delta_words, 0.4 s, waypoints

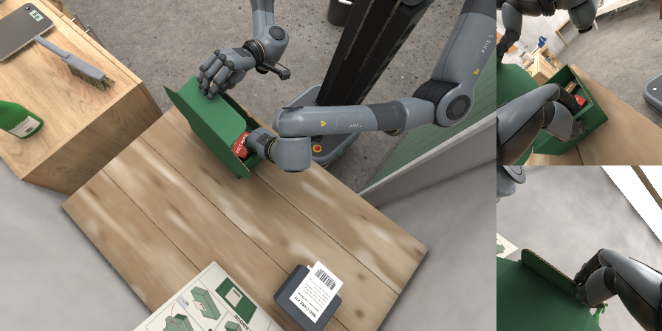R -98 513 369, -67 44 -60, -33 -90 -29, 0, tips 17 38 123, 24 53 124, 6 53 125, -13 53 121. L 31 694 296, 0 100 0, 64 0 -77, 4, tips 17 -38 123, 24 -58 124, 6 -58 124, -14 -58 119. Base. Camera 754, -2 94 34, 100 2 0

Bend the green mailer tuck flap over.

R right 10 up 7 away 10 tipaway 7 tipright 7t502517493i499490496m500493497r500499500 L right 1 down 7 tipaway 0 close 4t502475489i498519491m500506498r500503499
